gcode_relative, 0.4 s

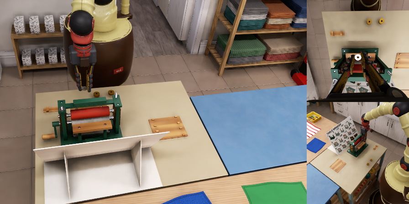R 445 -335 199, -1 -1 -100, 37 93 -1, 20. Base. Camera 1307 -782 1017, -53 51 -68, 62 78 11

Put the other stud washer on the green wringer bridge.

G91 G1 X66.0 Y52.3 Z34.4 A-0.1 B0.0 C-1.2 S12.5
